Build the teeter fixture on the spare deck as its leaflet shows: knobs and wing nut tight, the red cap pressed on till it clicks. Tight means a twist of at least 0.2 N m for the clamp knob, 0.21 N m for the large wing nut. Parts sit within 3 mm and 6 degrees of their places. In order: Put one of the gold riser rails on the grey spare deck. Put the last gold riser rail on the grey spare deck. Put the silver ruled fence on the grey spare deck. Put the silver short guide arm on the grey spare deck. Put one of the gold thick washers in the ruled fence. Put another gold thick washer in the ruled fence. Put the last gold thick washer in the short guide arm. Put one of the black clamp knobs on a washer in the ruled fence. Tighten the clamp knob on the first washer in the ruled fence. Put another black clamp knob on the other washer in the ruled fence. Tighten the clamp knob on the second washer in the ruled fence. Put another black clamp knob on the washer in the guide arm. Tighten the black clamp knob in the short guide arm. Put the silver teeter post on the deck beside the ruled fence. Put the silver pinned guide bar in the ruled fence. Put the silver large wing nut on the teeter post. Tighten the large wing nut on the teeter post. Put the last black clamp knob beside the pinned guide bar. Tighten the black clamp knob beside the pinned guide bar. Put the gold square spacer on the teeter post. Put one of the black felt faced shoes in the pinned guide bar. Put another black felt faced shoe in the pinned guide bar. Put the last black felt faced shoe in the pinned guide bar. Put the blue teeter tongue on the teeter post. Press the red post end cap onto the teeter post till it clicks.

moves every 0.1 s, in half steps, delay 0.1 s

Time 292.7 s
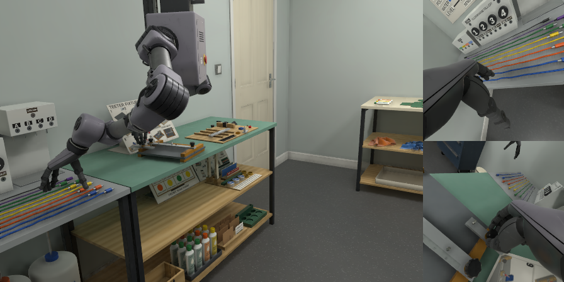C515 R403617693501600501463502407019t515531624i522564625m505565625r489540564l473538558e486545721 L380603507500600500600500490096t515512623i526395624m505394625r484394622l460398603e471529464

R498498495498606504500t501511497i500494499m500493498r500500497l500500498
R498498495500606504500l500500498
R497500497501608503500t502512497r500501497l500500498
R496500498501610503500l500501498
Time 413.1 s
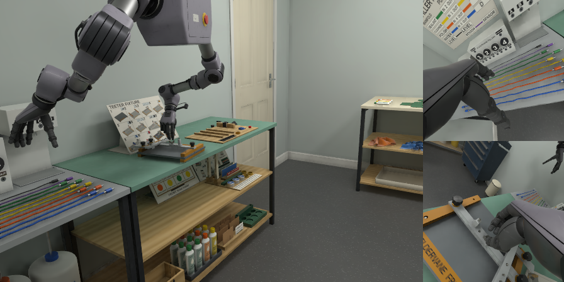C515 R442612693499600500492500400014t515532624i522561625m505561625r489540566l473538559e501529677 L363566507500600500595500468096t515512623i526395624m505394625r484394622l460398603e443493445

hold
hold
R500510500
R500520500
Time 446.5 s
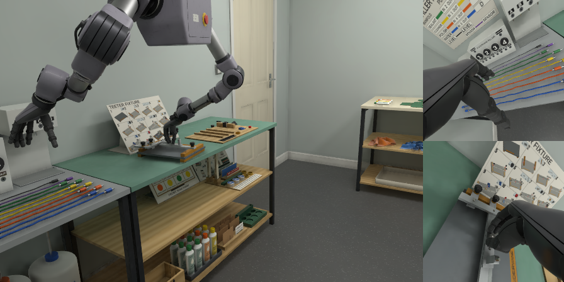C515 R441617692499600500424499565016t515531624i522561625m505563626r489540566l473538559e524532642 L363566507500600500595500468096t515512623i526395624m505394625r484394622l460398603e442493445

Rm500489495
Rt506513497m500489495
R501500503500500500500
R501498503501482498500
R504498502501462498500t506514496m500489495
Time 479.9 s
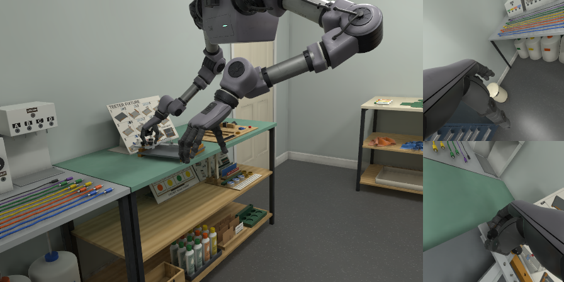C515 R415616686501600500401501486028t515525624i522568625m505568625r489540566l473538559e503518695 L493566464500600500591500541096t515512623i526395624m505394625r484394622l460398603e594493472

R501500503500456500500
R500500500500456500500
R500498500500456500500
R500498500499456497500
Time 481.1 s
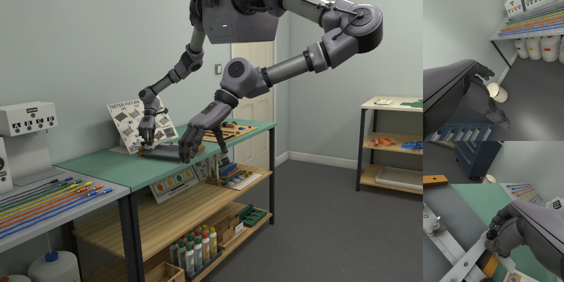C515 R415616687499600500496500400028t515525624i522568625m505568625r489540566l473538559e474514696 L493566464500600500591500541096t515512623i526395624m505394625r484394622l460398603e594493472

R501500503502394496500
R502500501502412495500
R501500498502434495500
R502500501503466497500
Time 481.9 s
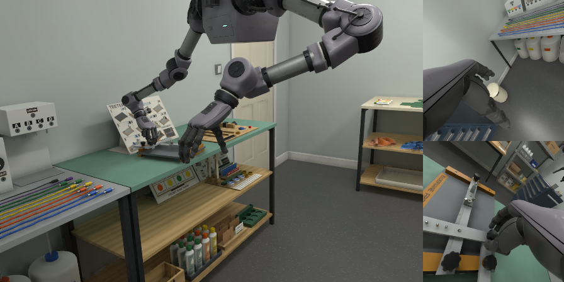C515 R415616687500600500570500428028t515525624i522568625m505568625r489540566l473538559e456523677 L493566464500600500591500541096t515512623i526395624m505394625r484394622l460398603e594493472

R502500501501502498500t500505500i500495500m500495500
R500500500500504500500m500495500
R500500500500512500500t500504500i500496500m500496500
R502500501500538500500t500503499i500499499m500499499
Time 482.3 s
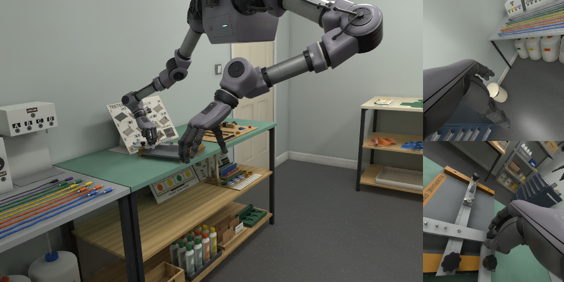C515 R415616687500600500568500426021t515528625i522564625m505564626r489540566l473538559e456523677 L493566464500600500591500541096t515512623i526395624m505394625r484394622l460398603e594493472

R503500499500564500500t501508498i500497499m500496498r500500498l500500498
R503500499500588500500t501514496i500495498m500495497r500500497
R501500498500604500500l500500497
R501500498497612501500t502513497i500495499m500493498r500500497
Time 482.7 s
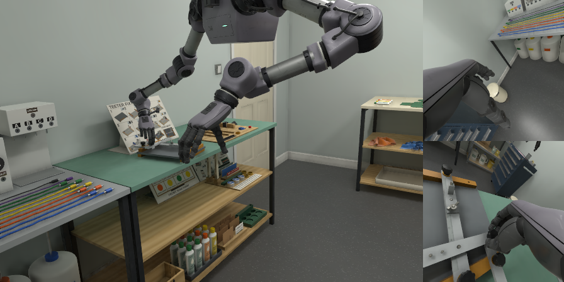C515 R415616687500600501522501402018t515530624i522562625m505563625r489540564l473538557e464520686 L493566464500600500591500541096t515512623i526395624m505394625r484394622l460398603e594493472

R501500498497610501500t502512497r500500497l500500498
R501498498499606502500i500495499l500500498
R501500498501598503500i500494498m500492497r500500497l500500498
R501500498499582502500
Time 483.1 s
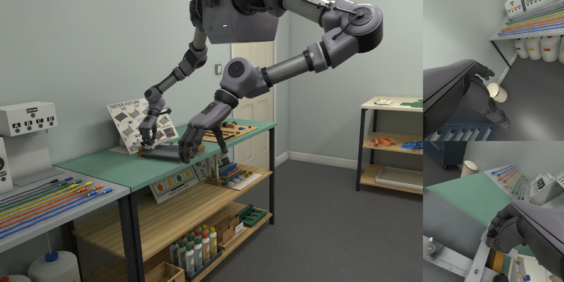C515 R415616687501600501446502416017t515531624i522562625m505564625r489540561l473538555e479510700 L493566464500600500591500541096t515512623i526395624m505394625r484394622l460398603e594493472

R500500500499560502500r500501497l500501498
R500502500499550502500
R500500500501544503500
R500500500501544503500r500501498l500501498
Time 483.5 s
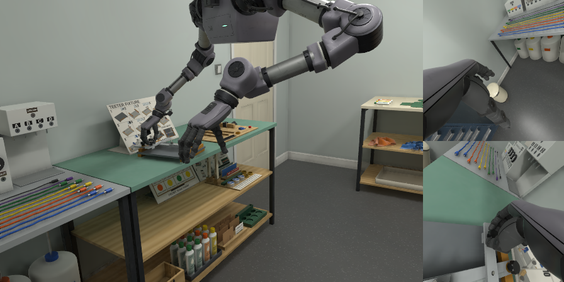C515 R415616686501600500415501447017t515531624i522562625m505564625r488541557l473538553e490509703 L493566463500600500591500541096t515512623i526395624m505394625r484394622l460398603e594493472

R500500500501544503500
R500500500499546502500
R500500500499546502500
R500500500502546501500
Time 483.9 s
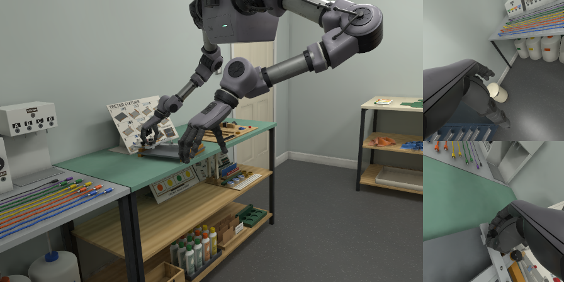C515 R415616686501600499403501478017t515531624i522562625m505564625r488542556l472539551e500515698 L493566463500600500591500541096t515512623i526395624m505394625r484394622l460398603e594493472

R500502500502548501500
R500502500502560501500
R500500500502578501500
R499500502502592501500
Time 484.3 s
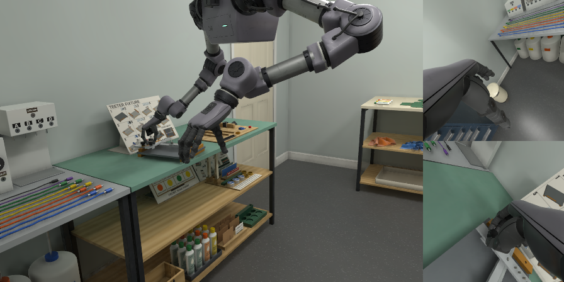C515 R415616686501600500402501519017t515531624i522562625m505564625r488542556l472539551e504520692 L493566464500600500591500541096t515512623i526395624m505394625r484394622l460398603e594493472

R499500502502602501500
R499500502502610501500
R501500503502612501500
R501500503501610498500
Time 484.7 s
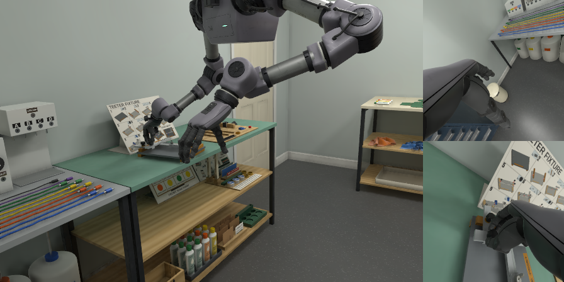C515 R414616686499600499443500582017t516531624i522562625m505564625r488542556l472539551e503530681 L493566463500600500591500541096t515512623i526395624m505394625r484394622l460398603e594493472

R501502503501612498500
R501500503501612498500
R503500503502612496500
R504500502502604496500
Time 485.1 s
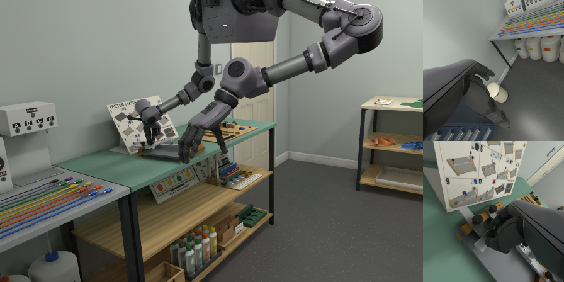C515 R414616687498600499522501598017t516530624i522562625m505563625r488542556l472539551e488538669 L493566464500600500591500541096t515512623i526395624m505394625r484394622l460398603e594493472

R504500502501586498500
R504500502499562497500
R503500499499530497500t500511497i500496500m500494498r500501500l500501500
Rt500512496i500496499
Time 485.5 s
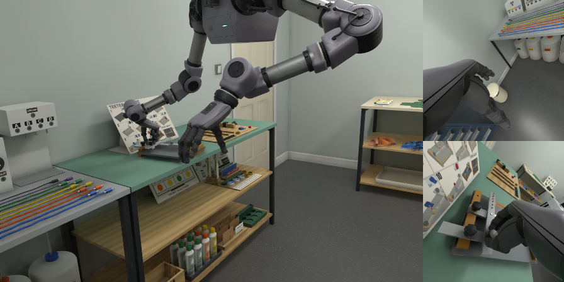C515 R414616687500600500571501571017t516530624i522562625m505563625r488542556l472539551e473537664 L493566464500600500591500541096t515512623i526395624m505394625r484394622l460398603e594493472

R503500499500500500500t501513496
hold
Rt500513496
R502500501500500500500
hold
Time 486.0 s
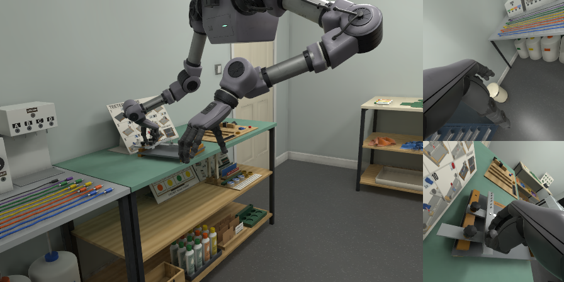C515 R414616687500600500572500569017t516530624i522562625m505563625r488543556l472540551e471536664 L493566464500600500591500541096t515512623i526395624m505394625r484394622l460398603e594493472

hold
hold
R503500499500496500500t500509497i500497499m500495498
R503500499500494500500t500503500i500499500m500499500
R503500499500494500500t500499500i500501500m500501500
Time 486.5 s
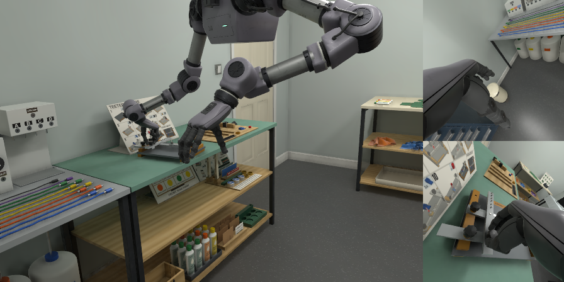C515 R414616687500600500572500570018t516529624i522562625m505563625r488543556l472540551e471536664 L493566464500600500591500541096t515512623i526395624m505394625r484394622l460398603e594493472

R503500499500488500500
R501502498500462500500i500501500m500501500
R499502497500434500500t499500500i500501500m500502500
R501502498500408500500t499498500i500503500m500503500
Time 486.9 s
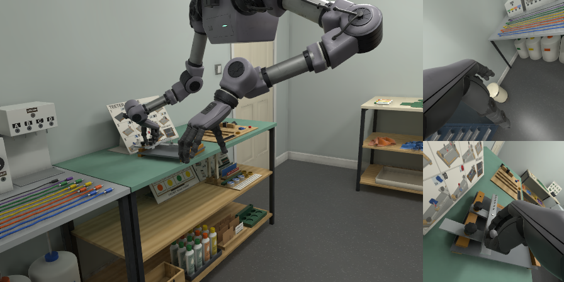C515 R414616687500600500558500581021t516527624i522564625m505564625r488543556l472540551e474537664 L493566464500600500591500541096t515512623i526395624m505394625r484394622l460398603e594493472

R501500498500392500500t499498500i500503500m500503500
R499498497499388502500
R497498497499386502500m500502500r500498504l500499503
R499498497499384502500i500501500r500497506l500499504
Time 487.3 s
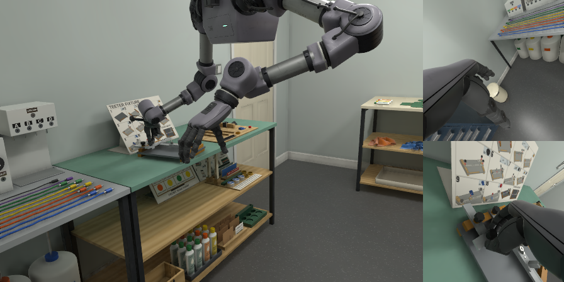C515 R414616687501600500486500599026t515525624i522567625m505567625r488543556l472540551e491537670 L493566463500600500591500541096t515512623i526395624m505394625r484394622l460398603e594493472

R502498496499386502500i500501500r500498507l500499504
R502498496499386502500r500499506l500499505
R502498496498388504500i500501500r500500504
R502496496498402504500r500500503l500499504
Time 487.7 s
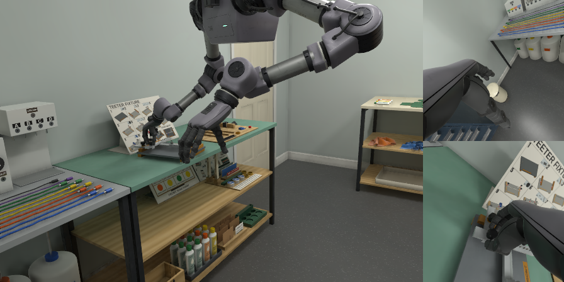C515 R415617687501600501418501557027t515525624i522568625m505568625r489540564l473539557e504528683 L493566464500600500591500541096t515512623i526395624m505394625r484394622l460398603e594493472

R502496496499412502500
R500498496497424501500
R499498497497436501500
R500498500499446502500
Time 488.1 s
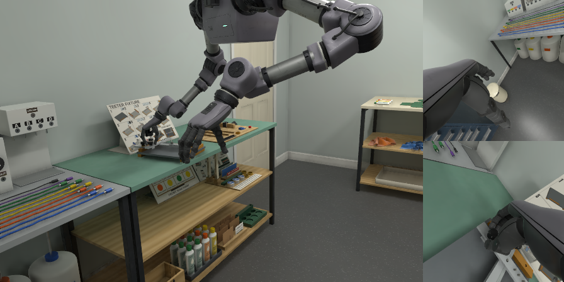C515 R415616686501600500400501499028t515525624i522568625m505568625r489540566l473538560e504520693 L493566464500600500591500541096t515512623i526395624m505394625r484394622l460398603e594493472

R500498500500454500500
R500498500500456500500
R502498501500456500500
R502500501501456498500
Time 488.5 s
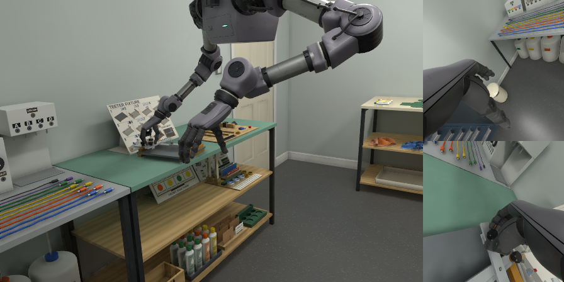C515 R415616687500600500406500465028t515525624i522568625m505568625r489540566l473538560e499515698 L493566464500600500591500541096t515512623i526395624m505394625r484394622l460398603e594493472

R502500501501456498500
R501498498499456497500
R501498498498456499500
R498498499498452499500
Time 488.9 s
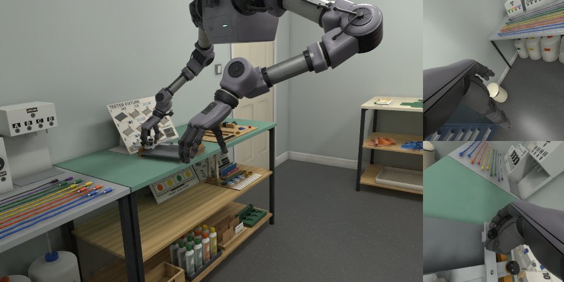C515 R415616687500600501423500437028t515525624i522568625m505568625r489540566l473538560e489509703 L493566464500600500591500541096t515512623i526395624m505394625r484394622l460398603e594493472

R500498500499430497500
R500498500499404497500
R499498502499392497500
R502500501501390498500
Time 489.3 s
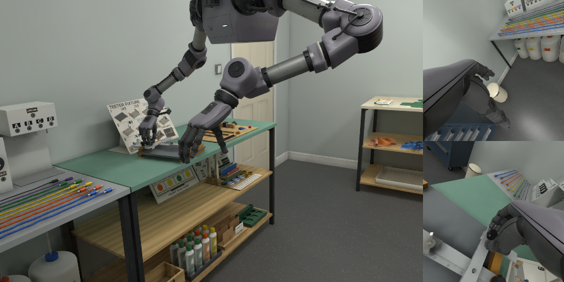C515 R415616687499600500470500405028t515525624i522568625m505568625r489540566l473538560e479511700 L493566464500600500591500541096t515512623i526395624m505394625r484394622l460398603e594493472

R502502501501388498500
R503502503502390496500
R502500501502406496500
R502498501502426496500
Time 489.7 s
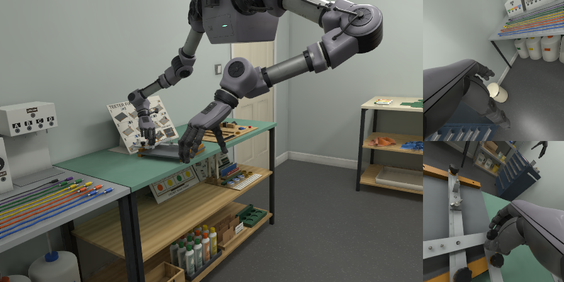C515 R415616687498600499548500412028t515525624i522568625m505568625r489540566l473538560e462521684 L493566463500600500591500541096t515512623i526395624m505394625r484394622l460398603e594493472

R502500501504456495500
R500500500503484497500
hold
hold
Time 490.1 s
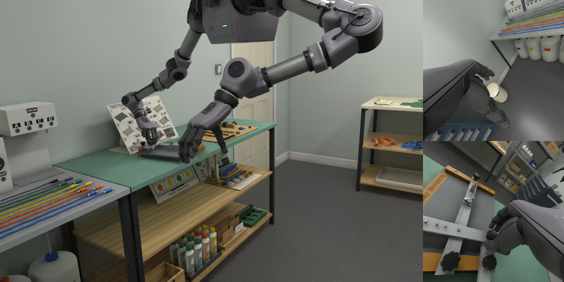C515 R415616687499600499570500428028t515525624i522568625m505568625r489540566l473538560e456523676 L493566464500600500591500541096t515512623i526395624m505394625r484394622l460398603e594493472

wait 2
R502500501
R502502501
R501502503
hold
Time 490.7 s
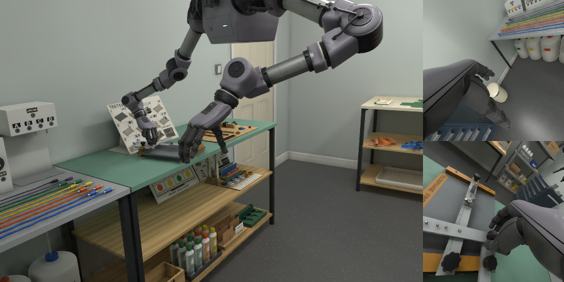C515 R415616687500600500570500428028t515525624i522568625m505568625r489540566l473538560e456523676 L493566464500600500591500541096t515512623i526395624m505394625r484394622l460398603e594493472

hold
Rt500501500m500499500
R500500500500502500500t500505500i500496500m500495500
R500500500500506500500
R500500500500512500500t500505500i500496500m500495500
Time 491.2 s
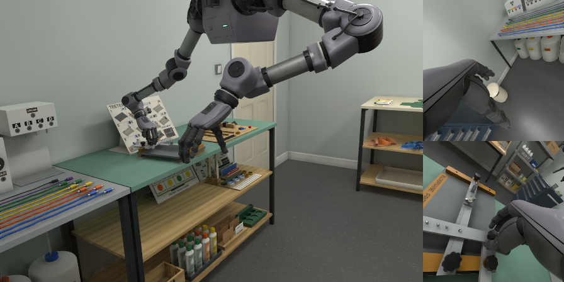C515 R415616687500600500569500428026t515526624i522568625m505567625r489540566l473538560e456523676 L493566464500600500591500541096t515512623i526395624m505394625r484394622l460398603e594493472

R501500498500536500500t500501500i500501500m500499500
R503500499500564500500t500506499i500499500m500497499r500500499l500500499
R503500499500588500500t501511497i500496499m500495498r500500497l500500497
R501500498500606500500t502515495i500494498m500493497
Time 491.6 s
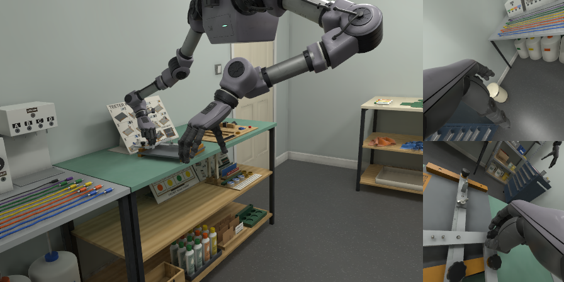C515 R415616687500600500548500412021t515528625i522565625m505564626r489540566l473538559e460522682 L493566464500600500591500541096t515512623i526395624m505394625r484394622l460398603e594493472

R501500498497610501500t502513496r500500497
R501498498497612501500t501513496i500495499m500491496r500500497l500500498
R501498498499606502500l500500498
R501500498499596502500m500490497r500500497l500500498
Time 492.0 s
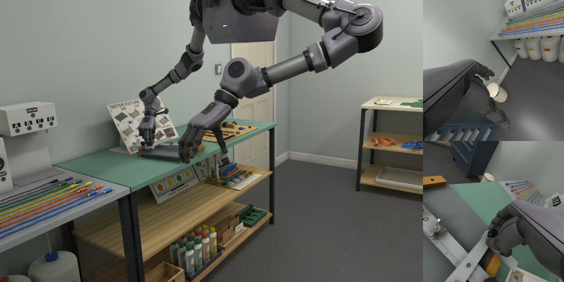C515 R415616687501600501471501404017t515531624i522563624m505565625r489540562l473538556e476513697 L493566464500600500591500541096t515512623i526395624m505394625r484394622l460398603e594493472

R500500500499580502500r500501497l500500498
R500500500499562502500
R502500501501550503500m500490496r500501497l500501498
R501500503501544503500
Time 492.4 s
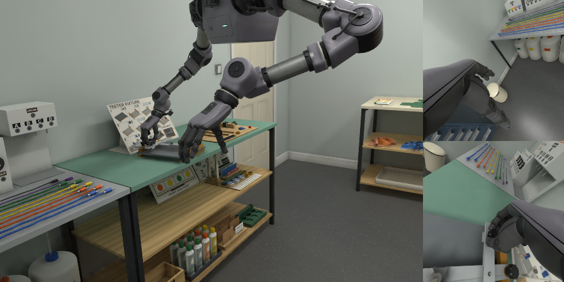C515 R415616686501600500422501437017t515531624i522562625m505564626r488541558l473538554e487509703 L493566463500600500591500541096t515512623i526395624m505394625r484394622l460398603e594493472

R499500502499544502500
R499500502500544500500r500501499l500501498
R500500500502544501500
R502500501502546501500
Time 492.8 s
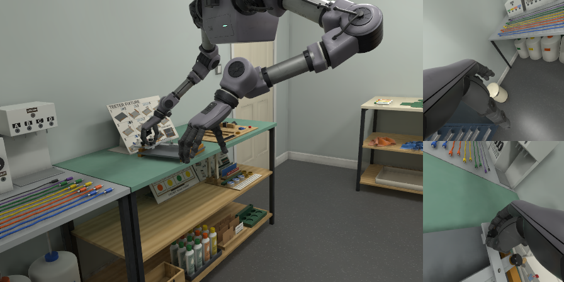C515 R415616686501600499406501465017t515531624i522562625m505564626r488542556l473539552e497514699 L493566463500600500591500541096t515512623i526395624m505394625r484394622l460398603e594493472

R502500501501546503500
R499500502501548503500
R499500502502564501500
R499500502502586501500
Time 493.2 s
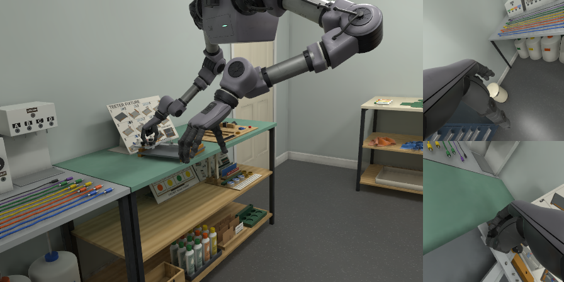C515 R415616686500600499400500499017t515532624i522563625m505565626r488543556l472540551e503519694 L493566463500600500591500541096t515512623i526395624m505394625r484394622l460398603e594493472

R499500502502600501500
R498500504500606500500
R500500504500612500500
R500500504503610499500
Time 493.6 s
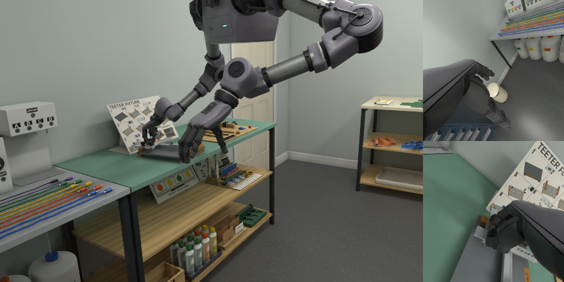C515 R414616686500600499424501564017t516531624i522562625m505564625r488543556l472540551e504528683 L493566463500600500591500541096t515512623i526395624m505394625r484394622l460398603e594493472

R501500503502610496500
R503500503501610498500
R503500503501610498500
R503500503502610496500
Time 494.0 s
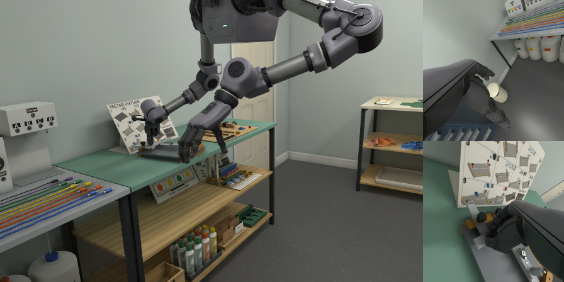C515 R414616687499600499496501600017t516531624i522562625m505563625r488543556l472540551e492537670 L493566463500600500591500541096t515512623i526395624m505394625r484394622l460398603e594493472

R503500503502602496500
R504498502501580498500t499513497l500501500
R504498502501556498500
R504500502499526497500
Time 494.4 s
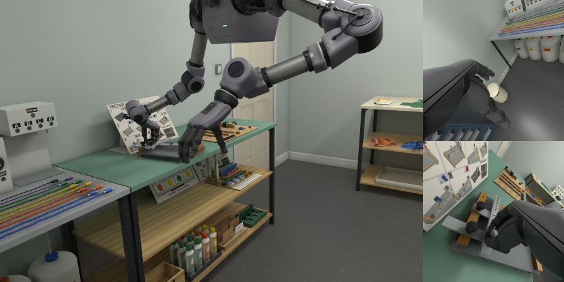C515 R414616687499600500563501577017t516530624i522562625m505563625r488543556l472540551e474537664 L493566464500600500591500541096t515512623i526395624m505394625r484394622l460398603e594493472

hold
Rt499512496i500498499m500493497
R503500499t499511497m500494498
R502500501500500500500t499510497
hold
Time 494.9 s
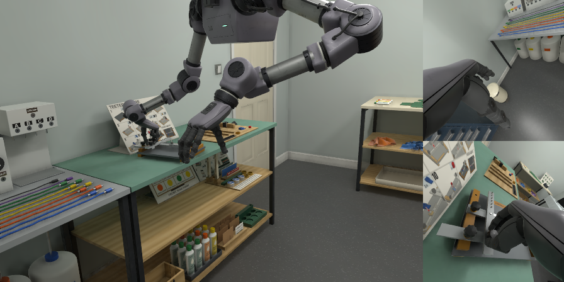C515 R414616687500600500572500569017t515530624i522562624m505563625r488543556l472541551e471536664 L493566464500600500591500541096t515512623i526395624m505394625r484394622l460398603e594493472

hold
R503500499
Rt499506499i500499500m500496499
R503500499500496500500t500501500i500499500m500499500
R503500499500494500500t500499500i500501500m500501500
R503500499500492500500
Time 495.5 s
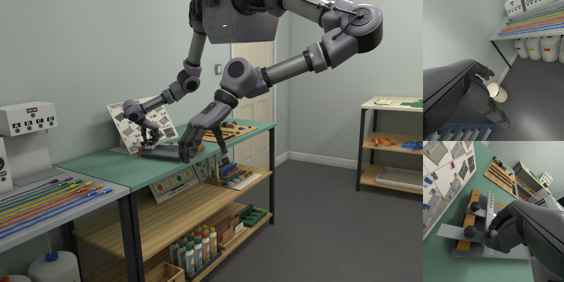C515 R414616688500600500572500569019t515529625i522562625m505563626r488543556l472541551e471536664 L493566464500600500591500541096t515512623i526395624m505394625r484394622l460398603e594493472

R503500499500480500500t499500500i500502500m500501500
R501502498500454500500t499500500m500502500
R500502500500428500500t499497500i500503500m500504500
R501500498500404500500t500497499
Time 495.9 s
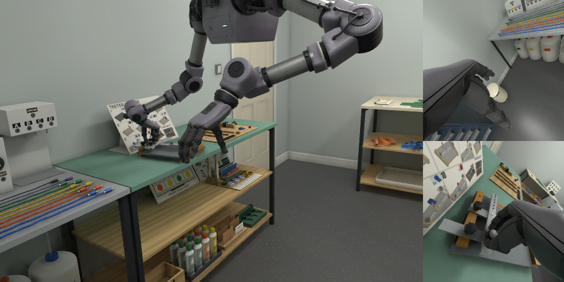C515 R414616687500600500559500580022t515527625i522564625m505565626r488543556l472541551e475537664 L493566464500600500591500541096t515512623i526395624m505394625r484394622l460398603e594493472

R501500498499392502500t500497499i500501500
R499500497499388502500t500499499i500501500r500499503l500499502
R498498499501388503500i500501501r500499505l501498505
R499498497501386503500t500501500i500502500r500498506l501498505
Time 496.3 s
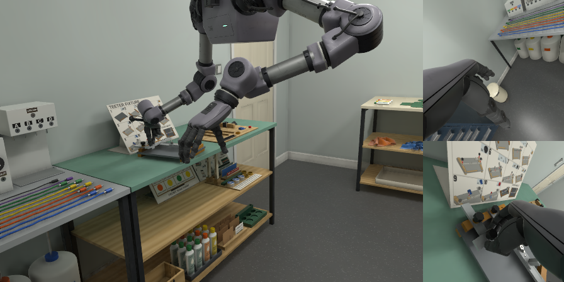C515 R414617687501600500489501599028t515524624i522566625m505568626r488542556l472540551e492537671 L493566464500600500591500541096t515512623i526395624m505394625r484394622l460398603e594493472

R502498496499388502500r500499505l500498505
R502498496497388501500i500501500r500499505l500499504
R503498499497392501500
R501498498497406503500i500501501
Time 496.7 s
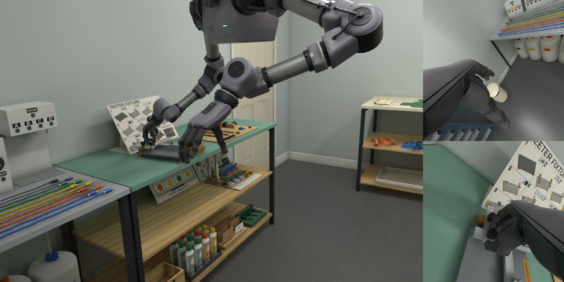C515 R415617687501600501420501560028t515525624i522567625m505568626r489541563l473538558e504528684 L493566464500600500591500541096t515512623i526395624m505394625r484394622l460398603e594493472

R501498498497420503500r500500501l500500501
R499498497499430502500m500502500
R498498499499442502500
R502498501500452500500
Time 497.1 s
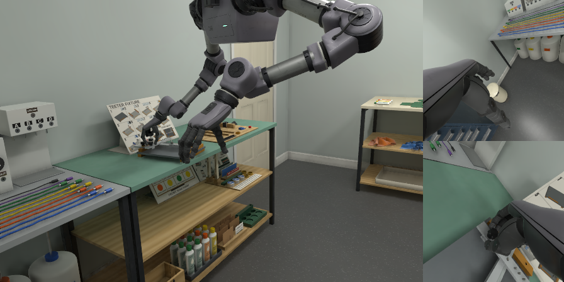C515 R415617686500600500400500501028t515525624i522569626m505568626r489540565l473538559e504520693 L493566464500600500591500541096t515512623i526395624m505394625r484394622l460398603e594493472

R501498503500456500500
R499500502500458500500
R500500500500456500500
R501498498501456498500
